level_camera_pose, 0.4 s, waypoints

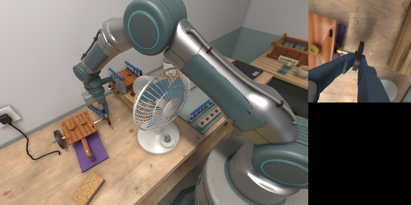R -268 561 509, 2 100 1, 83 -2 55, 11. Base. Camera 658, -3 70 71, 100 4 0
R433640377502600501583498555011 B500500500

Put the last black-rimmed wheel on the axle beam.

R428640374501600501583498555008
